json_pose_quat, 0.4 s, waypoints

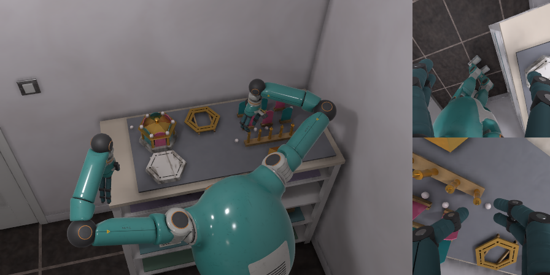R 387 -366 154, -1 5 -100, -16 99 5, 34, tips 0 -26 145, 12 25 147, -12 25 147. L 355 340 287, 0 1 -100, 73 -69 -1, 126, tips 0 75 145, 12 -74 147, -12 -74 147. Base. Camera -631 598 1682, 53 -37 -76, -56 -83 1
{"right": {"position": [0.387, -0.366, 0.154], "rotation": [0.003, 0.080, -0.996, -0.026], "gripper": 0.034, "thumb": [0.000, -0.026, 0.145], "index": [0.012, 0.025, 0.147], "middle": [-0.012, 0.025, 0.147]}, "left": {"position": [0.355, 0.340, 0.287], "rotation": [0.003, -0.919, -0.395, 0.000], "gripper": 0.126, "thumb": [0.000, 0.075, 0.145], "index": [0.012, -0.074, 0.147], "middle": [-0.012, -0.074, 0.147]}, "base": [0.000, 0.000, 0.000]}

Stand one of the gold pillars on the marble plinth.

{"right": {"position": [0.394, -0.373, 0.133], "rotation": [0.002, 0.085, -0.996, -0.022], "gripper": 0.035, "thumb": [0.000, -0.027, 0.145]}}
